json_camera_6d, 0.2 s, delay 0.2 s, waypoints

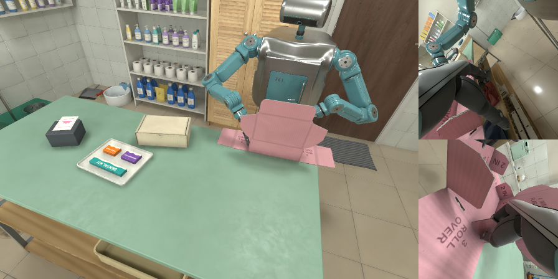R 195 17 1041, -8 96 25, 97 14 -21, 0, tips 15 40 123, 22 51 126, 4 52 124. L 437 -52 1138, -24 81 54, 93 34 -10, 96, tips 15 12 123, 21 -106 124, 4 -106 125. Base. Camera 1465, 3 -78 -63
{"right": {"position": [0.195, 0.017, 1.041], "rotation": [0.241, -0.225, 0.944, 0.967, 0.135, -0.215], "gripper": 0.000, "thumb": [0.015, 0.040, 0.123], "index": [0.022, 0.051, 0.126], "middle": [0.004, 0.052, 0.124]}, "left": {"position": [0.437, -0.052, 1.138], "rotation": [0.264, -0.483, 0.835, 0.934, 0.344, -0.096], "gripper": 0.096, "thumb": [0.015, 0.012, 0.123], "index": [0.021, -0.106, 0.124], "middle": [0.004, -0.106, 0.125]}, "base": [0.000, 0.000, 0.000]}

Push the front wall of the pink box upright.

{"right": {"position": [0.193, 0.026, 1.047], "rotation": [0.241, -0.256, 0.936, 0.967, 0.142, -0.210], "gripper": 0.000, "thumb": [0.021, 0.077, 0.102], "index": [0.018, 0.023, 0.110], "middle": [0.005, 0.042, 0.118]}, "left": {"position": [0.428, -0.049, 1.097], "rotation": [0.263, -0.486, 0.834, 0.935, 0.343, -0.096], "gripper": 0.096, "thumb": [0.016, 0.012, 0.123], "index": [0.022, -0.105, 0.124], "middle": [0.004, -0.105, 0.125]}, "base": [0.000, 0.000, 0.000]}
